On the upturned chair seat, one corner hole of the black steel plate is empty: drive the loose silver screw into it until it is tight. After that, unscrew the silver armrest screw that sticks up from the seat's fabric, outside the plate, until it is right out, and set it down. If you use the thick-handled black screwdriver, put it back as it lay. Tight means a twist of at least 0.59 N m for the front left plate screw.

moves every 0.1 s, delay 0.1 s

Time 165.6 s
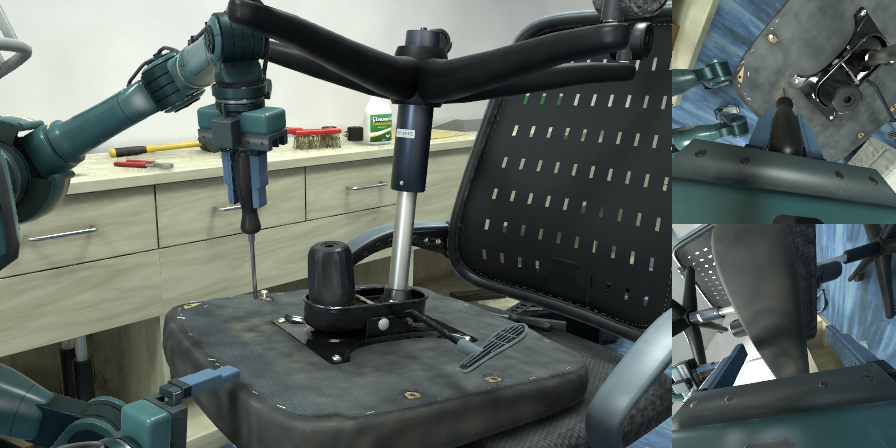C513 R470596413560509579492600495110e364583347 L467542465504599515585504447030e434501526

R486487481487497483460 L475494493500518494500e492488510
R486477480480497474460 L487497494499517491500
R484470478476496468461 L497499494498517489500
R487463491476495466500 L504501495497516488500
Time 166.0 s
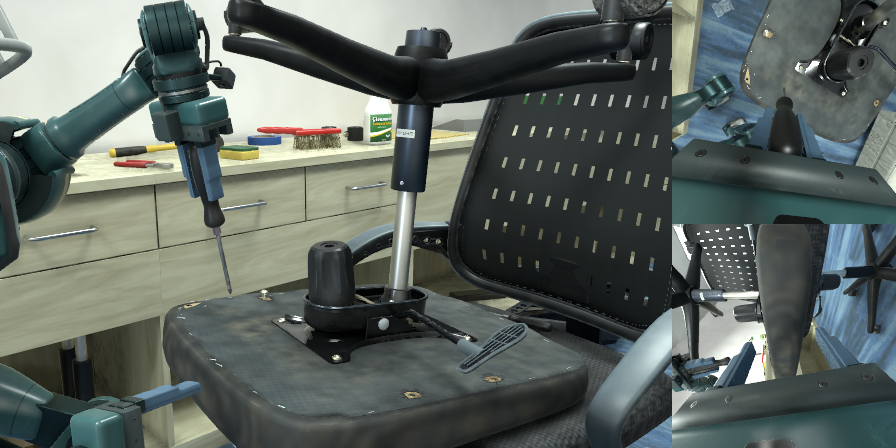C513 R464591405560509579515596478080e358581346 L458540463517598512570497429030e432497529

R494459506475495464500 L508501495496515487500
R502462522476496463500 L511502495496515487500
R508467531477496464500 L512502495496515487500
R510469536476496464500 L513503495496515486500
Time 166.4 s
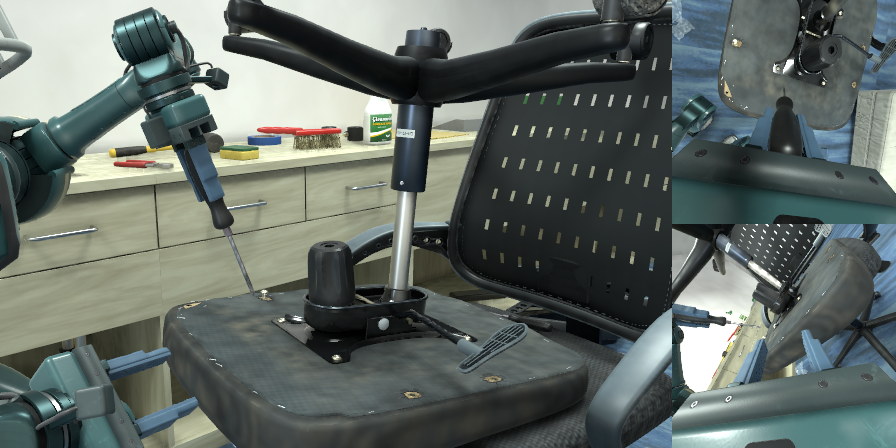C513 R461576406559508580559563450050e356579345 L461541461536593502551482416030e432497534

R510469535476496463500 L513502496496514486500e498502516
R511469536476496463500 L513502495496514486500
R511470536477497463500 L512501495496514486500
R510469536477497463500 L512502495496515487500
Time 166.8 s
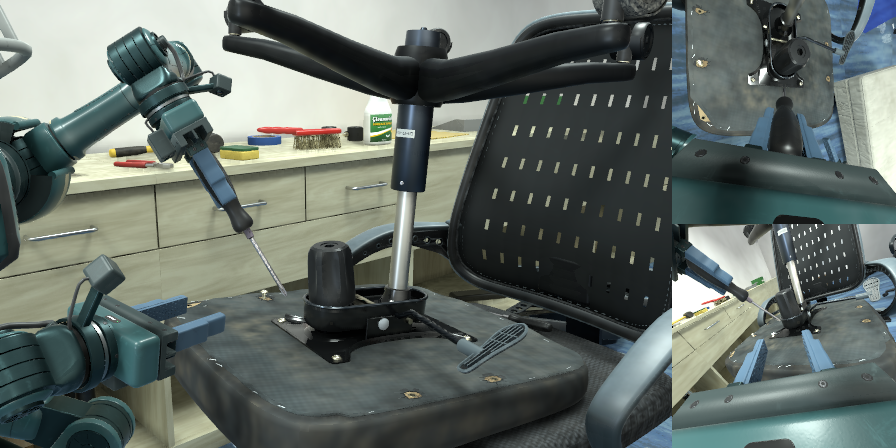C513 R466563421558505581581505442050e368582347 L466542459552584487527469409030e431499541

R510471535477498464500 L512501495496515487500
R509473532477498464500 L512501495496514486500
R508476528478498464500 L511502495496514486500
R506482521482499471500 L510501495496513488500
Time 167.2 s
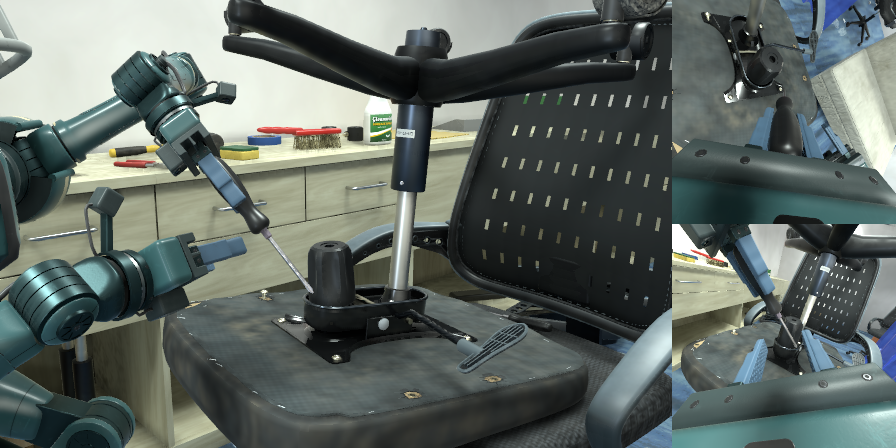C513 R470549437556501583565438456050e386583353 L472543456565569468497461408030e432505550

R504488515488499481500 L508501496497511490500
R502494508494500490500 L506500497498509492500
R501498502498500496500 L504501498499506494500
L503500499499503497500
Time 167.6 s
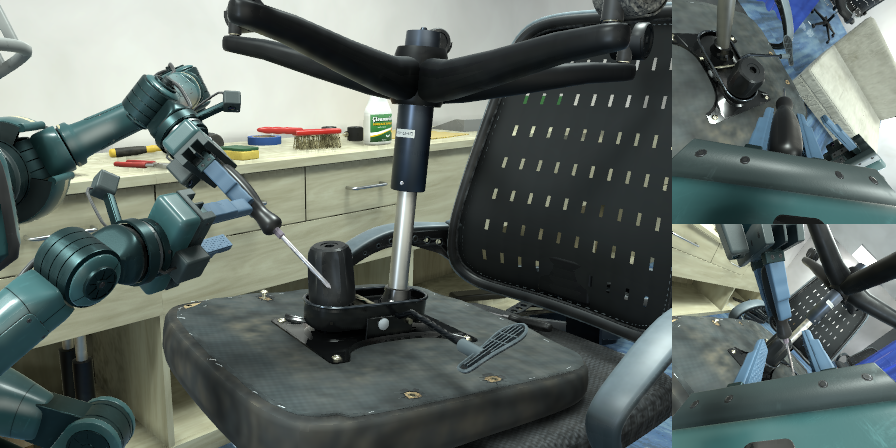C513 R472544442556500583548418468050e390583355 L475543455567560457479459411030e432509554

hold
hold
hold
hold
R504500506
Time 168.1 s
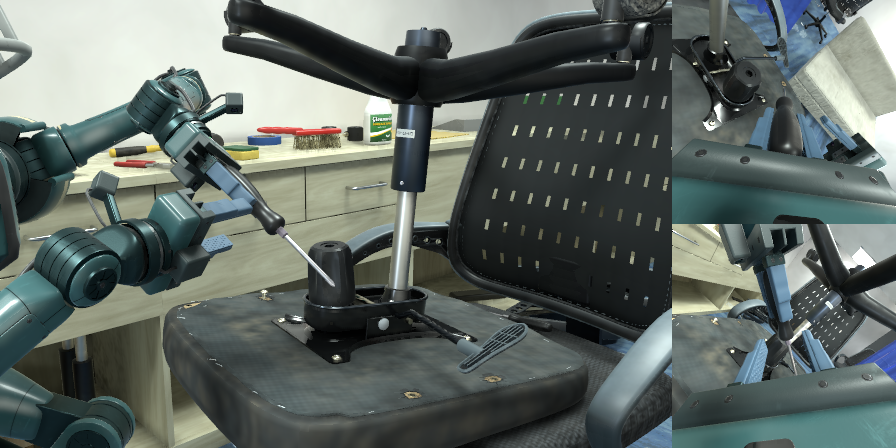C513 R472544442556500583547418468050e390583355 L476543455568558454476459412030e432510555

R508500513
R513500520
R516500522500500500490
R516500523
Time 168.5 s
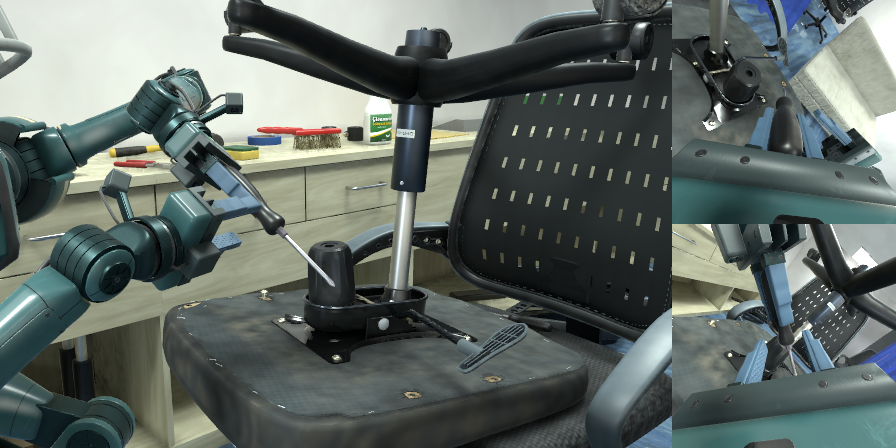C513 R476544448556500583547418468049e397584361 L476543454568558454476459412030e432510555

R513500520
R510501516
R507500510
R504500505
